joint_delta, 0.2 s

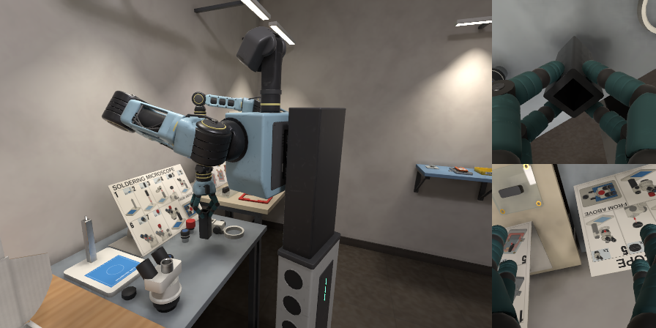R joints 109 27 -98 68 106 -97 -50, 564 -160 376, 0 0 -100, 0 100 0, 112, tips 19 -66 131, 19 66 131, -19 66 131, -19 -66 131. L joints 109 22 -124 128 -92 58 -13, 304 56 161, 0 -1 -100, -41 -91 1, 14, tips 19 14 130, 19 -16 130, -19 -15 130, -19 15 130. Torso joints 725. Base. Camera -373 651 559, 61 -76 -22, -78 -63 1

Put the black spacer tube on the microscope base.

R500500500501500500500500 L560623491505567538343486t499477488i500535478m500534478r500466479 B500500500
